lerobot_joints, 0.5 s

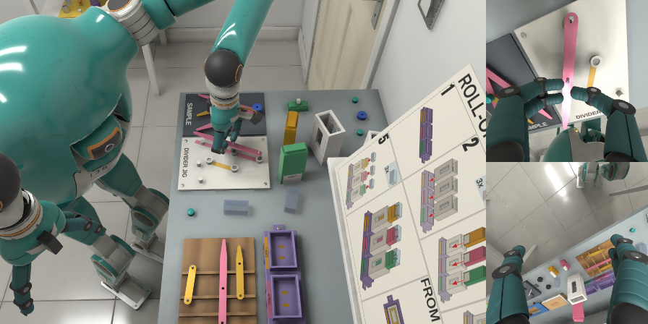R joints 23 127 32 121 133 -92 -40, 340 -277 210, 0 0 -100, 0 100 0, 126, tips 0 -75 146, 12 74 147, -12 74 147. L joints 129 75 -95 134 -77 74 1, 369 161 41, -1 0 -100, 13 -99 0, 8, tips 0 13 129, 12 -12 131, -12 -12 131. Torso joints 386. Base. Camera 707 -352 823, -29 50 -81, 87 49 -1
{"right_j1.pos": 23.0, "right_j2.pos": 126.5, "right_j3.pos": 32.4, "right_j4.pos": 121.2, "right_j5.pos": 133.2, "right_j6.pos": -91.7, "right_j7.pos": -39.9, "right_grip.pos": 100, "right_thumb_x.pos": 0.0, "right_thumb_y.pos": -74.9, "right_thumb_z.pos": 145.6, "right_index_x.pos": 11.5, "right_index_y.pos": 73.6, "right_index_z.pos": 146.7, "right_middle_x.pos": -11.5, "right_middle_y.pos": 73.6, "right_middle_z.pos": 146.7, "left_j1.pos": 129.5, "left_j2.pos": 75.1, "left_j3.pos": -95.3, "left_j4.pos": 134.2, "left_j5.pos": -77.4, "left_j6.pos": 74.4, "left_j7.pos": 0.6, "left_grip.pos": 6, "left_thumb_x.pos": 0.0, "left_thumb_y.pos": 13.2, "left_thumb_z.pos": 129.5, "left_index_x.pos": 11.5, "left_index_y.pos": -11.8, "left_index_z.pos": 131.0, "left_middle_x.pos": -11.5, "left_middle_y.pos": -11.8, "left_middle_z.pos": 130.9, "t1.pos": 386.5, "forward.pos": 0.0, "left.pos": 0.0, "turn_left.pos": 0.0}

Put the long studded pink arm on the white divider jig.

{"right_j1.pos": 23.0, "right_j2.pos": 126.6, "right_j3.pos": 32.4, "right_j4.pos": 121.2, "right_j5.pos": 133.2, "right_j6.pos": -91.7, "right_j7.pos": -39.9, "right_grip.pos": 100, "right_thumb_x.pos": 0.0, "right_thumb_y.pos": -74.9, "right_thumb_z.pos": 145.6, "right_index_x.pos": 11.5, "right_index_y.pos": 73.6, "right_index_z.pos": 146.8, "right_middle_x.pos": -11.5, "right_middle_y.pos": 73.6, "right_middle_z.pos": 146.8, "left_j1.pos": 128.5, "left_j2.pos": 74.8, "left_j3.pos": -95.9, "left_j4.pos": 134.5, "left_j5.pos": -78.9, "left_j6.pos": 73.9, "left_j7.pos": 2.0, "left_grip.pos": 0, "left_thumb_x.pos": 0.0, "left_thumb_y.pos": 6.7, "left_thumb_z.pos": 125.6, "left_index_x.pos": 11.5, "left_index_y.pos": -7.0, "left_index_z.pos": 127.9, "left_middle_x.pos": -11.5, "left_middle_y.pos": -6.9, "left_middle_z.pos": 127.9, "t1.pos": 386.5, "forward.pos": 0.0, "left.pos": 0.0, "turn_left.pos": 0.0}
